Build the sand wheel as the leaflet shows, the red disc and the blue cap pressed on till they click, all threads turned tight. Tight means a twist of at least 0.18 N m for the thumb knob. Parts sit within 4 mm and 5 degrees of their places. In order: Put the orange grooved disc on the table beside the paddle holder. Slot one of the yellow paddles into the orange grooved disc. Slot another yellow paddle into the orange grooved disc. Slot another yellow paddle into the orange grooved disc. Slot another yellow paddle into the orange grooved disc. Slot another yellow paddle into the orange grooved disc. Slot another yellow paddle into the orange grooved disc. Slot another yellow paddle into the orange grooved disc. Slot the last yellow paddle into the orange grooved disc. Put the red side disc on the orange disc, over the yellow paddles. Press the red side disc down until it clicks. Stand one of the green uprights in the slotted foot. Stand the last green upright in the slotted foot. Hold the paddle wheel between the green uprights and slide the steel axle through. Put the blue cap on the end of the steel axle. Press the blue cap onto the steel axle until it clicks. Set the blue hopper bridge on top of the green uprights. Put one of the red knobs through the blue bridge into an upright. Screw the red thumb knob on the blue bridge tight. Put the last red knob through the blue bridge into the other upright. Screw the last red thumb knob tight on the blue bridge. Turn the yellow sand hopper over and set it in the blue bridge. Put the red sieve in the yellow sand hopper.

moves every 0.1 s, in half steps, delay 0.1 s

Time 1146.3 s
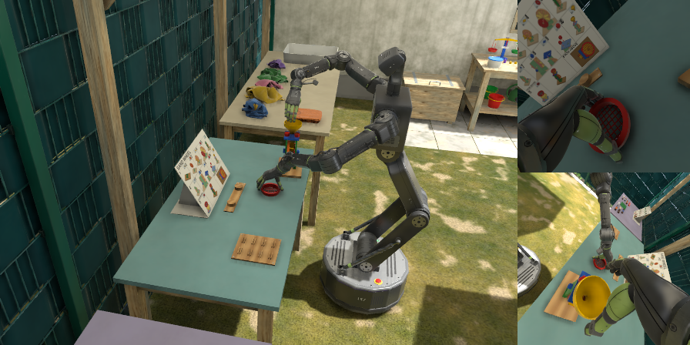C531 R559734803499600504478503402096t515482620i521611621m504612622r488612619l473607600e626675862 L525808734500600500598500478096t515518620i521396625m504399625r488400621l472404607e589730669

Lt500481506i500506502m500502500
Lt500475507i500510503m500505501
Lt500475506i499511503m500508501r500504501
R502498499 Lr500505501
hold
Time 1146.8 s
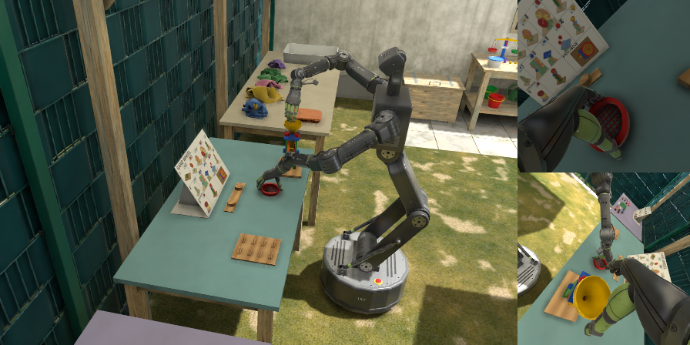C531 R559734803499600504478503402096t515482620i521611621m504612622r488612619l473607600e626675862 L525808735500600500598500478096t515513623i521397625m504398625r488402622l472402606e589730669

Rl499503498 Lt499477505m501508500
hold
hold
Rl500500499 L502492501
L502480501
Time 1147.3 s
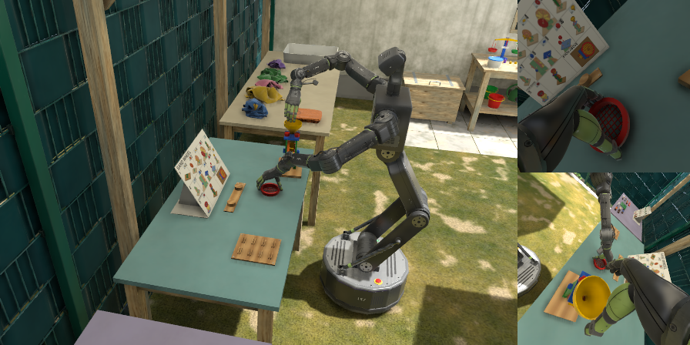C531 R559734803499600504479503402096t515482620i521611621m504612622r488612619l472610598e626675862 L525808735500600500598500478096t515514622i521397625m504399625r487402622l472402606e589730670

L502454499
Rl499503498 L502434499
L502436499
Rl499503498 L502450501
Rl500500499 L502472499
